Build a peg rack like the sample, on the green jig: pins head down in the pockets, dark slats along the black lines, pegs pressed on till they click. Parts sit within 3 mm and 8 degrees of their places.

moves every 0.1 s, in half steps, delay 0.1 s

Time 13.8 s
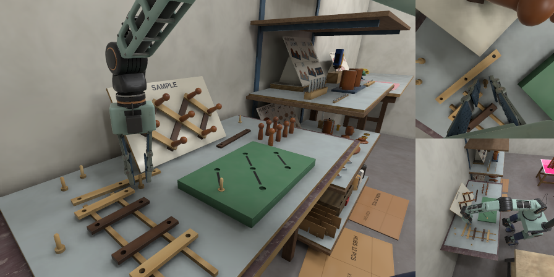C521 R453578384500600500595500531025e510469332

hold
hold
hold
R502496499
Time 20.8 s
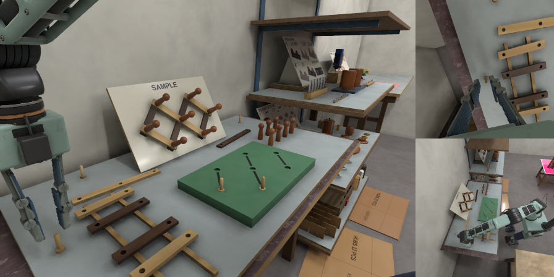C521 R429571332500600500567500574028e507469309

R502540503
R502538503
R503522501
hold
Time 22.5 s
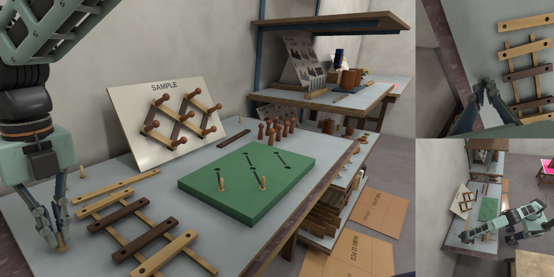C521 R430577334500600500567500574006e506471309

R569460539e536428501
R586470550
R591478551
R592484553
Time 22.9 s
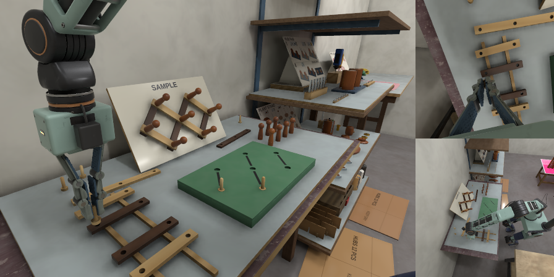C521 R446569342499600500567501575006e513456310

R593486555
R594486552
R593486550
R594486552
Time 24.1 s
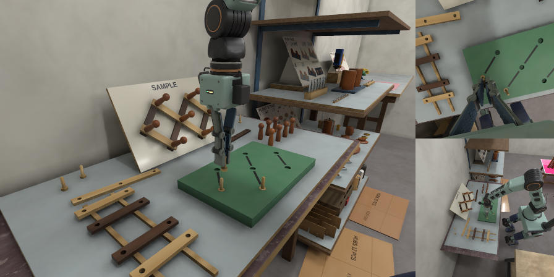C521 R507561375499600499566501575006e544429326

R594486552
R593488555
R594488552
R594492552
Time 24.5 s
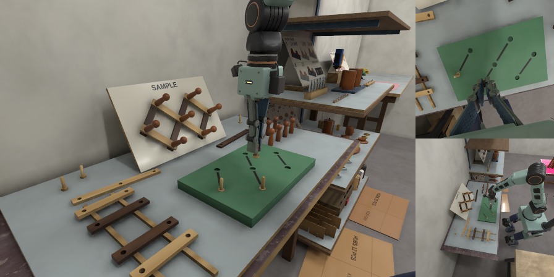C521 R527558386499600499566501575006e553426331

R594498552
R586516547
R573542541
R549556529
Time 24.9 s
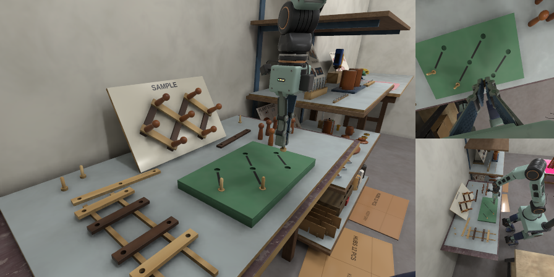C521 R546560397499600499566502575006e559426337

R524556511
R506542501503500498500
R500526500
R497510499
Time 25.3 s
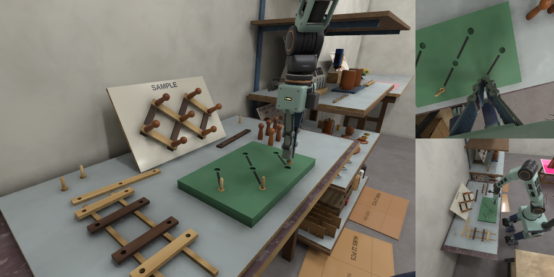C521 R551570399500600500566500575006e557431346

R499504498
hold
hold
hold
R498504501
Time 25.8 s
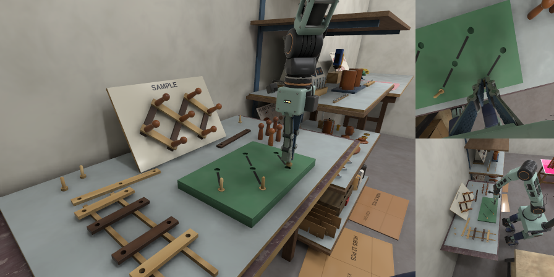C521 R551571399500600500566500575006e556431347

R497508502
R498510501
R500510500
R499510498
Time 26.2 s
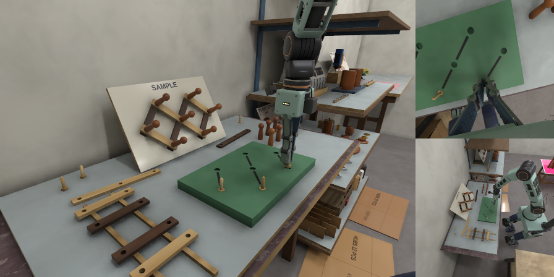C521 R550573399500600500566500575006e555432348

R499508498
R502506499
hold
hold
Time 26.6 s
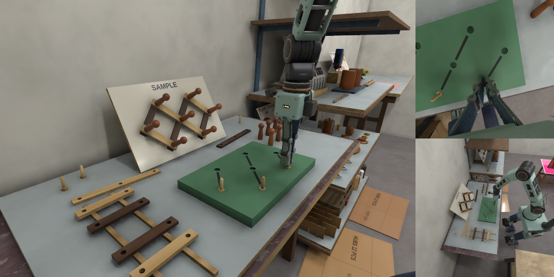C521 R550574399500600500566500575006e555433349

R500500500500500500519
hold
R500500500
hold
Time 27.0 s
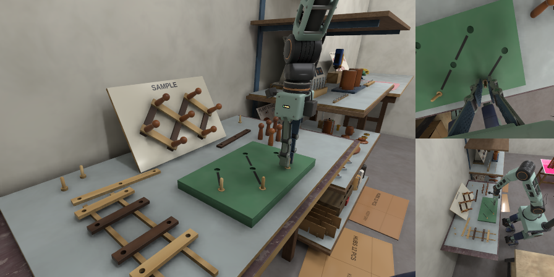C521 R550574399500600500567500575023e555433349

R500494500
R500468500
R500438500
R500430500
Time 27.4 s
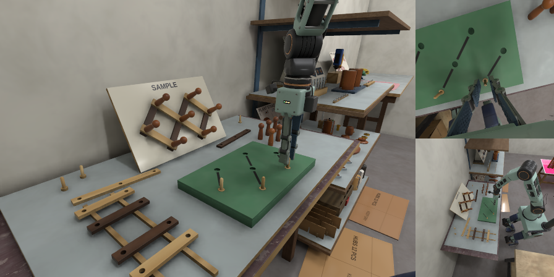C521 R550570399500600500566500575025e556431347

R498440501
R498466501
R500488500
hold
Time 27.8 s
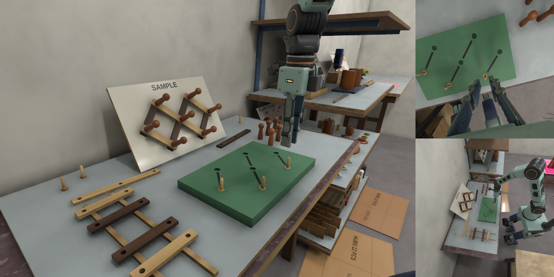C521 R550559399500600501567500575026e560426340

hold
B504500495
B514499481
B527498463
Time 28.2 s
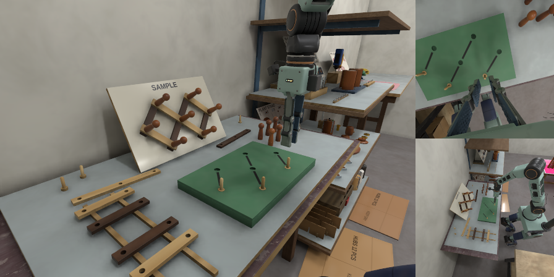C521 R551559400500600501567500574025e560426340

B538498449
B542498444
B539497447
B529498461
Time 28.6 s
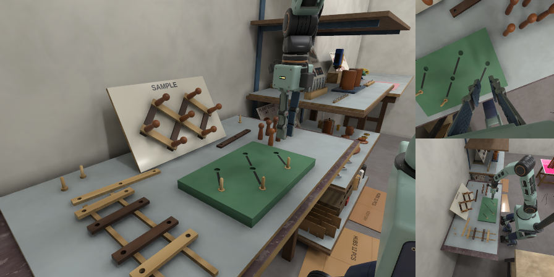C521 R552559415500600500578500563026e554426353

B515499479
R499500498500500500500
R502498499
hold
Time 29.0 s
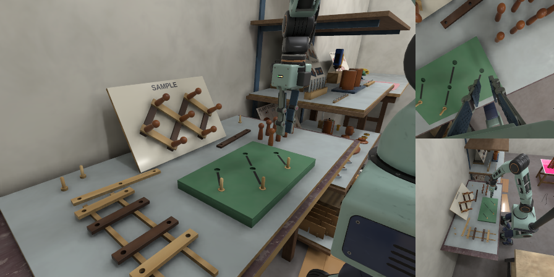C521 R554559421500600500581500559025e550426361

R500500500
hold
hold
R470494493500498500503
R438488487501498502500
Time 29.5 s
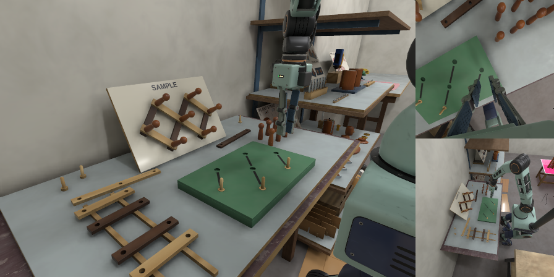C521 R554559420500600500581500559025e551426360

R411482483503496501500
R398480481503496501500
R389478477501496502500
R391478476501496502500
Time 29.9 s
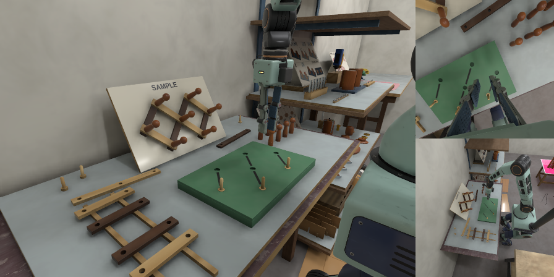C521 R536556417499600502579499561029e546425354

R392478478502494503500
R389478477
R392480478499496503500
R391480476501494502500
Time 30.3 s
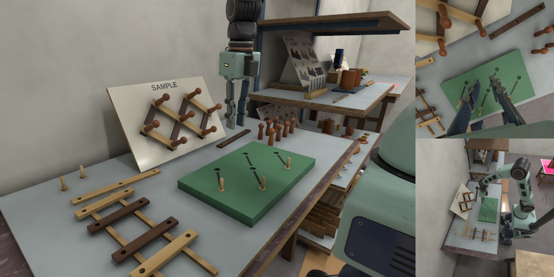C521 R513551412498600503577499563029e541425349

R391480476502494503500
R389478477502494503500
R390480479502496503500
R389478477502496503500
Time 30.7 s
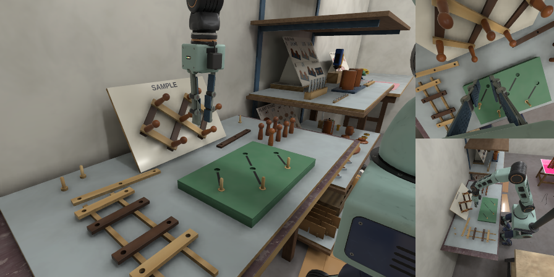C521 R489546408497600504575499566029e533427346

R391478476500494504500
R391480476
R394480477501496502500
R391480476502494503500
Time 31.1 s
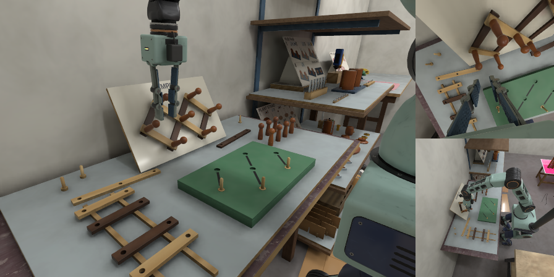C521 R466541403496600505573500569029e524432345

R389478477502494503500e448540492
R390480479502494503500
R391482476502494503500
R392484478502496503500
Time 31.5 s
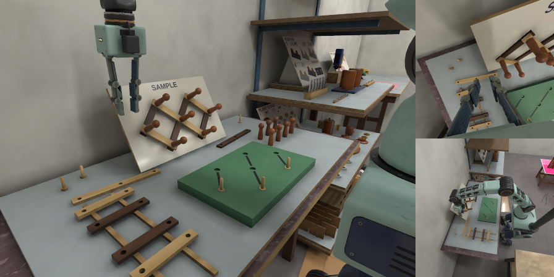C521 R442537399495600506570500571029e512441344

R392496478502496503500
R394514481502496503500
R418550490500496504500
R442584498
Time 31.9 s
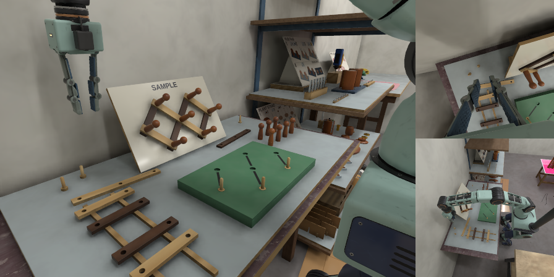C521 R419536394494600507568499574029e499458346

R468602506
R484608508
R492602510
R494590509
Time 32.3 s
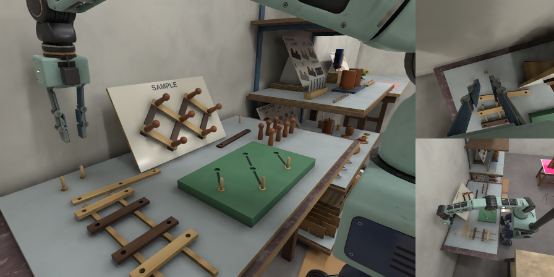C521 R410556394492599507567500574029e492473350

R497564507
R498540504
R499518503
hold
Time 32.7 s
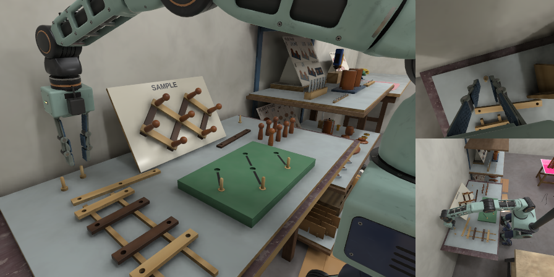C521 R409570396492599507567500574028e490481351

hold
hold
R499520503
R499540506502498499500
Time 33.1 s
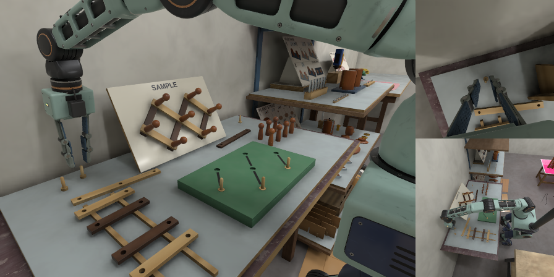C521 R409571396492599507567500574028e490481351

R499538506
R498520504
hold
R500504500
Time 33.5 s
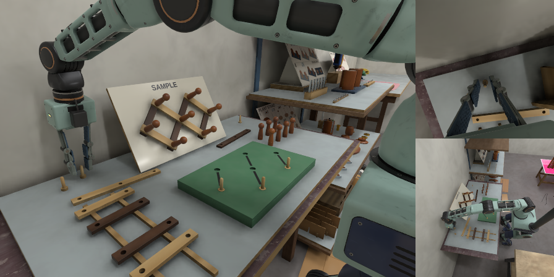C521 R409578397492599508566500575028e489486352

hold
hold
hold
R500498500500500500471
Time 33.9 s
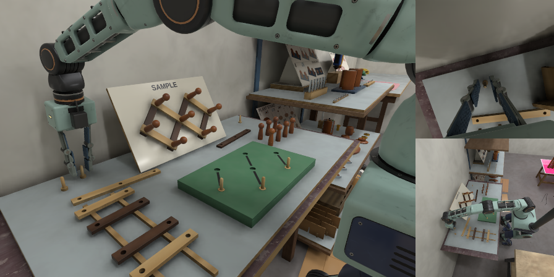C521 R409578397492599508566500575028e489486352

hold
hold
hold
hold
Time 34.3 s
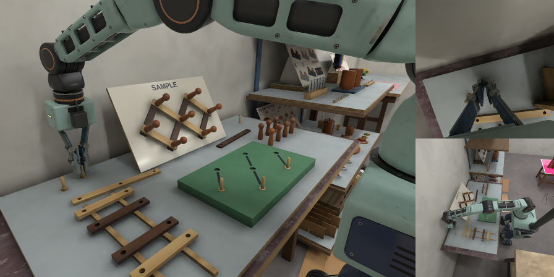C521 R409578397492599508566500575007e489486352

hold
R502496499
R509472499
R522446498
